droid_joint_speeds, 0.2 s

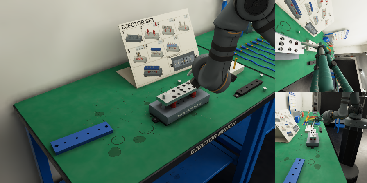R joints 0 18 36 139 -116 85 35, 389 -348 208, -23 -92 -31, 35 -38 86, 14. Torso joints 761. Base. Camera 790 575 722, -13 -82 -56, -99 16 0

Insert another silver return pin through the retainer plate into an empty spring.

[-0.03, -0.10, 0.24, -0.06, -0.06, 0.29, -0.43, 0.94, 0.000, 0.000, 0.000, 0.00]
